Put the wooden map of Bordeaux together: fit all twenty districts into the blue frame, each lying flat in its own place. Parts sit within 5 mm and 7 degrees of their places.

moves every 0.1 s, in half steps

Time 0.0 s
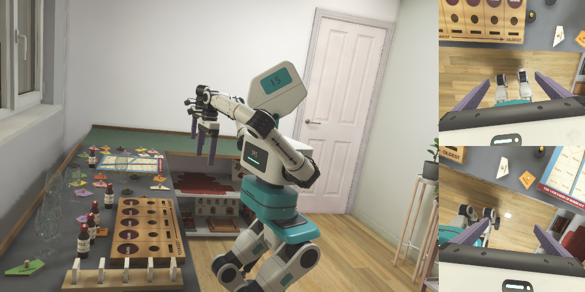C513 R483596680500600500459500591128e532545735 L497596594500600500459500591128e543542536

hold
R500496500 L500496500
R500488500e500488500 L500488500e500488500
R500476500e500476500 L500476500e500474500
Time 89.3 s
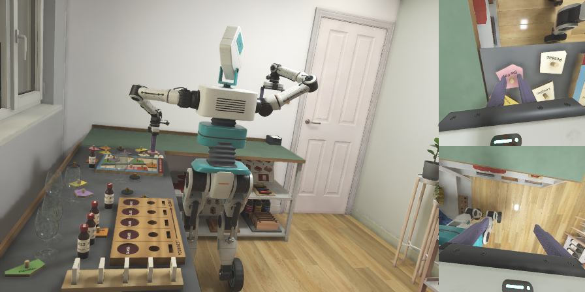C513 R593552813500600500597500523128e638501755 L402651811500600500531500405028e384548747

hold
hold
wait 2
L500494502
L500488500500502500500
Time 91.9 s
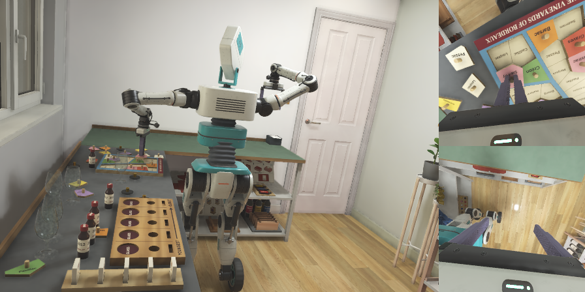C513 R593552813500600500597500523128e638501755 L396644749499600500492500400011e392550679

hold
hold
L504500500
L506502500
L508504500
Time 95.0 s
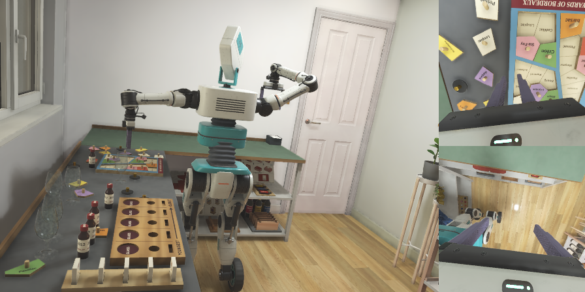C513 R593552813500600500597500523128e638501755 L370636757500600500540500408031e388552686

L396502531500462502500
L394510533500462502500
L396516533500462502500
L400520529500464502500
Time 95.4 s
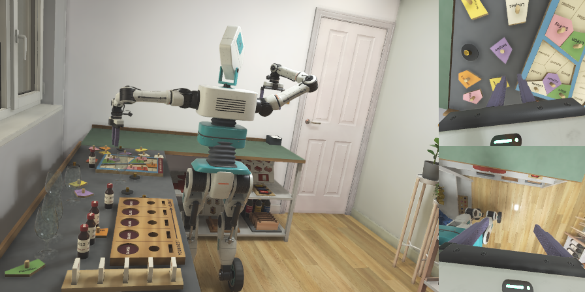C513 R593552813500600500597500523128e638501755 L347638764501600500565500424031e382548701

L421524522500466502500
L445528515500470502500
L472524509500480502500
L490514503500490502500
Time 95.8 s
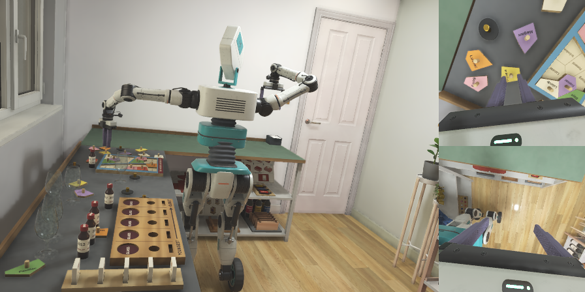C513 R593552813500600500597500523128e638501755 L335643768501600500579499439031e379546715

L498506500500496502500
hold
hold
hold
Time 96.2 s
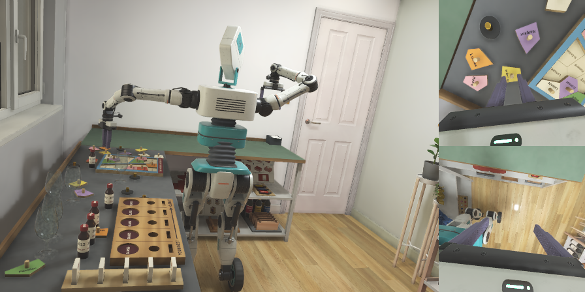C513 R593552813500600500597500523128e638501755 L335643768500600500581500441031e379546716

L500510500
L500522500
L500530500
L500530500
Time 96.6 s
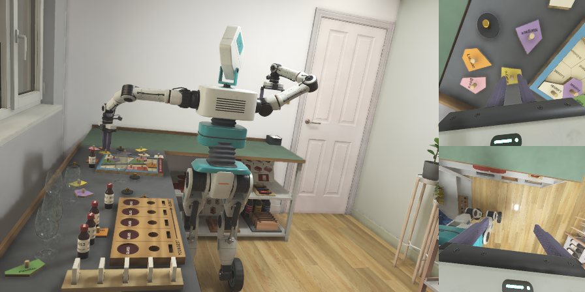C513 R593552813500600500597500523128e638501755 L335648768500600500581500441031e379547718

L500522500
L500514500
L500508500
hold
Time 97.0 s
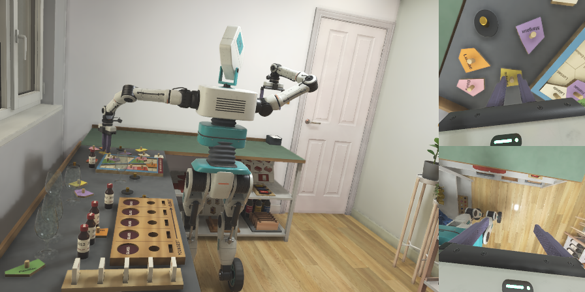C513 R593552813500600500597500523128e638501755 L335651768500600500581500441031e379548719

hold
L500500500500500500469
hold
hold
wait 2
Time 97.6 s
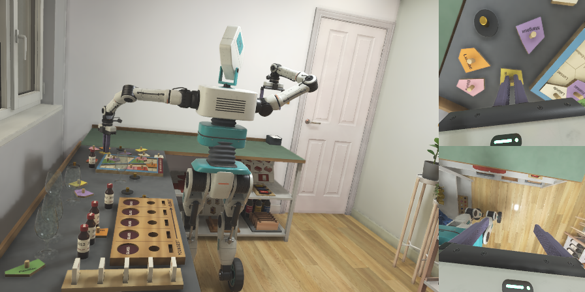C513 R593552813500600500597500523128e638501755 L335651768500600500581500441011e379548720

hold
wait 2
L500494500500502500500
L500488500500506500500
L500472500502514500500
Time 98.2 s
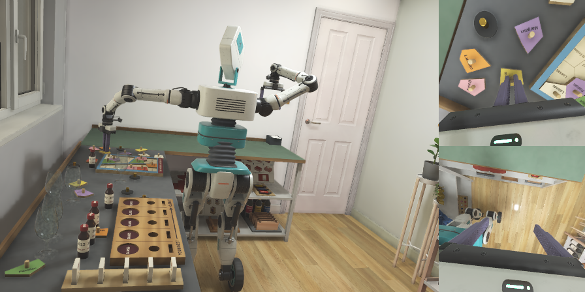C513 R593552813500600500597500523128e638501755 L335649768500600500578500438011e379547719

L500458500500524500500
L504450498500532500500
L508450498500536500500
L514462493500538500500
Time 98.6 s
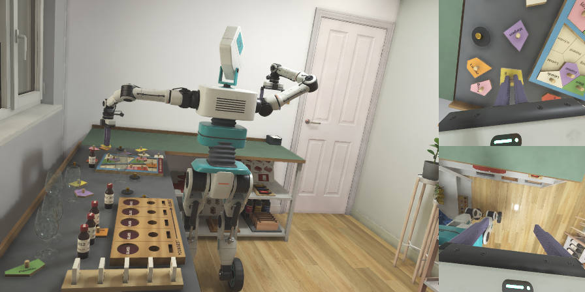C513 R593552813500600500597500523128e638501755 L336639767499600501561501421011e380546712

L523478489500540500500
L527488487500540500500
L529492487498538500500
L529494487498538498500
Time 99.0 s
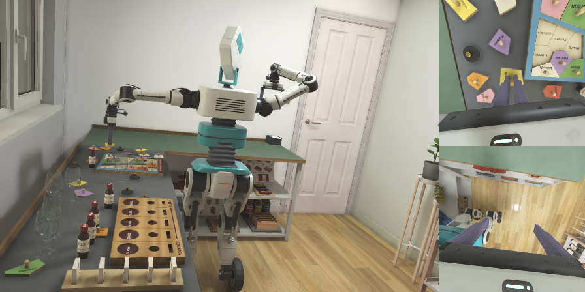C513 R593552813500600500597500523128e638501755 L342636765499600500535500406011e381547705

L531494486500538498500
L531494486500538500500
L531494486500538500500
L529494485500538498500
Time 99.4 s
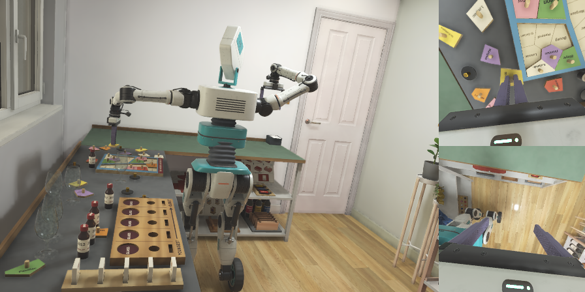C513 R593552813500600500597500523128e638501755 L348635762500600500506500400011e383548698

L529494487500538498500
L529494487500538500500
L531494486500538500500
L531498486500538500500
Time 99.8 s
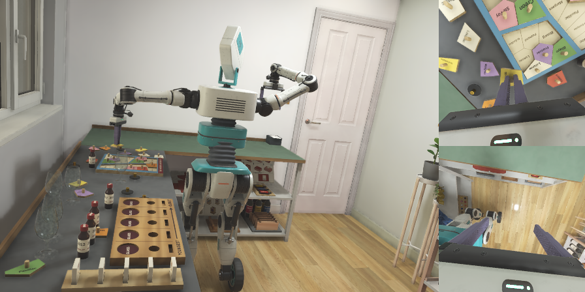C513 R593552813500600500597500523128e638501755 L355633759500600500477500403011e385548693

L529500485500538500500e511508475
L529502487500538498500e509508480
L529506487500538498500e509504480
L531508486500540500500e509502482
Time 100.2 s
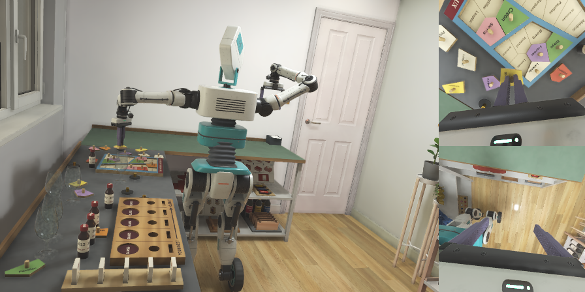C513 R593552813500600500597500523128e638502755 L361634756500600501449500414011e387549688

L531506486500540500500e511504479
L529506487500538500500
L529506487500538500500
L529506485500538500500
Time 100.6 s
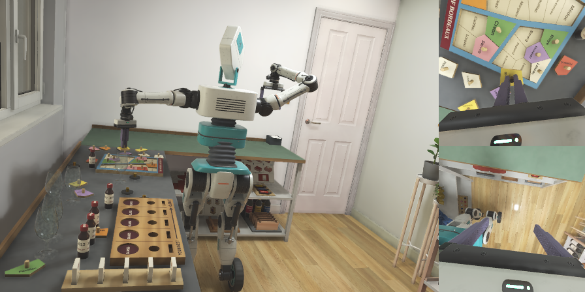C513 R593552813500600500597500523128e638501755 L368636753500600501426500433011e389550683

L529506485500538500500
L529506487500538500500
L529508487500538500500
L527512487500538498500e509502486
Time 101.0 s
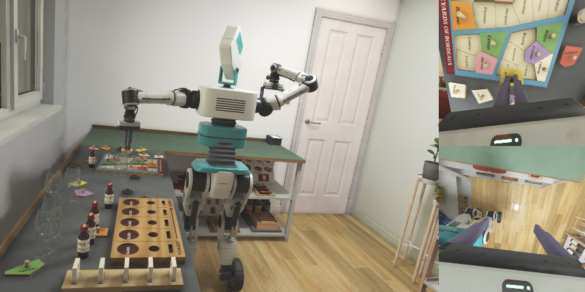C513 R593552813500600500597500523128e638501755 L374637750500600501410500457011e391549680

L523518489500538498500e507504490
L514526493500534500500e500502502
L508530496500528500500
L504522498500518500500
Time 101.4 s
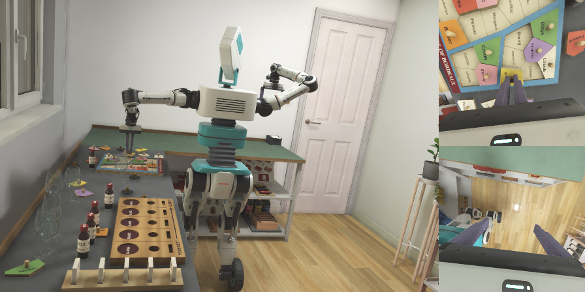C513 R593552813500600500597500523128e638502755 L377643748500600501402500480011e392549679

L502512500500508500500
L500504500500504500500
hold
L500500500
hold
